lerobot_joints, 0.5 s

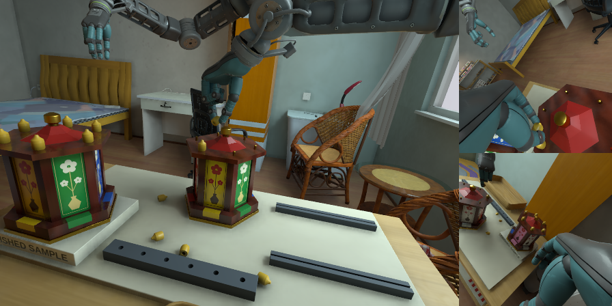R joints 36 49 -22 87 82 -80 -46, 571 -339 1146, 0 0 -100, 50 87 0, 63, tips 15 8 124, 23 86 125, 6 86 126, -10 40 66. L joints 37 57 -62 117 69 -50 -32, 429 139 1035, 14 3 -99, -19 98 0, 4, tips 15 -34 124, 16 -62 125, 7 -45 63, -10 -43 56. Torso joints 552. Base. Camera 727 579 1143, -57 -75 -34, -81 58 8
{"right_j1.pos": 35.5, "right_j2.pos": 49.0, "right_j3.pos": -22.3, "right_j4.pos": 86.8, "right_j5.pos": 82.0, "right_j6.pos": -80.2, "right_j7.pos": -46.3, "right_grip.pos": 66, "right_thumb_x.pos": 15.2, "right_thumb_y.pos": 8.0, "right_thumb_z.pos": 124.1, "right_index_x.pos": 23.4, "right_index_y.pos": 85.6, "right_index_z.pos": 125.5, "right_middle_x.pos": 6.0, "right_middle_y.pos": 86.2, "right_middle_z.pos": 125.5, "right_ring_x.pos": -9.9, "right_ring_y.pos": 39.9, "right_ring_z.pos": 65.9, "left_j1.pos": 36.5, "left_j2.pos": 56.9, "left_j3.pos": -61.5, "left_j4.pos": 116.8, "left_j5.pos": 69.5, "left_j6.pos": -49.6, "left_j7.pos": -32.4, "left_grip.pos": 4, "left_thumb_x.pos": 15.0, "left_thumb_y.pos": -34.2, "left_thumb_z.pos": 124.1, "left_index_x.pos": 15.5, "left_index_y.pos": -61.6, "left_index_z.pos": 125.0, "left_middle_x.pos": 6.8, "left_middle_y.pos": -44.6, "left_middle_z.pos": 63.3, "left_ring_x.pos": -10.2, "left_ring_y.pos": -43.0, "left_ring_z.pos": 55.6, "t1.pos": 552.0, "forward.pos": 0.0, "left.pos": 0.0, "turn_left.pos": 0.0}

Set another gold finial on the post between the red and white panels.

{"right_j1.pos": 35.4, "right_j2.pos": 49.0, "right_j3.pos": -22.2, "right_j4.pos": 86.8, "right_j5.pos": 82.0, "right_j6.pos": -80.2, "right_j7.pos": -46.3, "right_grip.pos": 66, "right_thumb_x.pos": 15.2, "right_thumb_y.pos": 8.0, "right_thumb_z.pos": 124.1, "right_index_x.pos": 23.4, "right_index_y.pos": 85.6, "right_index_z.pos": 125.5, "right_middle_x.pos": 6.0, "right_middle_y.pos": 86.2, "right_middle_z.pos": 125.5, "right_ring_x.pos": -9.9, "right_ring_y.pos": 39.9, "right_ring_z.pos": 65.9, "left_j1.pos": 45.1, "left_j2.pos": 32.8, "left_j3.pos": -61.3, "left_j4.pos": 77.3, "left_j5.pos": 103.2, "left_j6.pos": -76.9, "left_j7.pos": -39.7, "left_grip.pos": 0, "left_thumb_x.pos": 16.3, "left_thumb_y.pos": -46.6, "left_thumb_z.pos": 119.9, "left_index_x.pos": 17.4, "left_index_y.pos": -49.4, "left_index_z.pos": 121.0, "left_middle_x.pos": 6.7, "left_middle_y.pos": -44.6, "left_middle_z.pos": 63.2, "left_ring_x.pos": -10.2, "left_ring_y.pos": -43.1, "left_ring_z.pos": 55.6, "t1.pos": 552.0, "forward.pos": 0.0, "left.pos": 0.0, "turn_left.pos": 0.0}
